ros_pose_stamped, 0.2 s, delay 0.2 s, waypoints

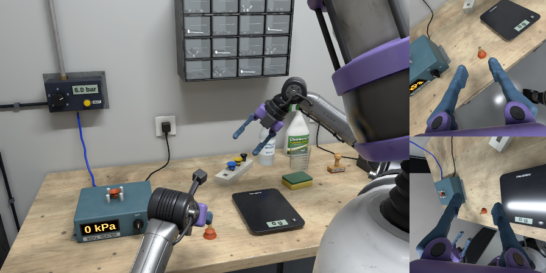R 468 -493 228, 57 20 -80, -78 -19 -60, 62. L 456 -190 145, 26 -75 -61, -95 -32 -2, 44. Camera 74 360 608, 50 -78 -36, -84 -54 -2
right_pose: {position: {x: 0.4677, y: -0.4928, z: 0.2283}, orientation: {x: -0.750, y: 0.580, z: -0.175, w: 0.266}}
right_gripper: {position: 0.0618}
left_pose: {position: {x: 0.4558, y: -0.1904, z: 0.1450}, orientation: {x: 0.726, y: -0.529, z: 0.362, w: 0.251}}
left_gripper: {position: 0.0438}

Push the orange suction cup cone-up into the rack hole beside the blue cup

right_pose: {position: {x: 0.4549, y: -0.4787, z: 0.2387}, orientation: {x: -0.738, y: 0.580, z: -0.174, w: 0.299}}
right_gripper: {position: 0.0648}
left_pose: {position: {x: 0.4739, y: -0.2625, z: 0.1022}, orientation: {x: 0.788, y: -0.497, z: 0.307, w: 0.194}}
left_gripper: {position: 0.0435}
